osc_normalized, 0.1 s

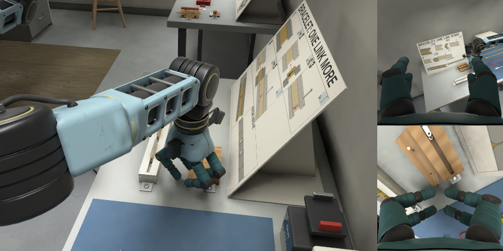R 532 -57 26, 0 0 -100, 68 -74 0, 12, tips 19 -14 109, 19 14 109, -19 14 109, -19 -14 109. L 386 309 393, 84 -46 -30, -51 -85 -15, 112, tips 19 66 131, 19 -66 131, -19 -66 131, -19 66 131. Base. Camera 461 -543 527, 11 79 -60, 99 -11 3

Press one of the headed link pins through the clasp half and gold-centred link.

[-0.004, 0.002, -0.033, 0.000, 0.000, 0.000, 0.78, 0.000, 0.000, 0.000, 0.000, 0.000, 0.000, 0.000, 0.000, 0.000, 0.000, 0.000, 0.000, 0.000, 0.000, 0.000, 0.000, 0.000, 0.000, -1.00, 0.000, 0.000, 0.000, 0.000, 0.000, 0.000, 0.000, 0.000, 0.000, 0.000, 0.000, 0.000, 0.000, 0.000, 0.000]
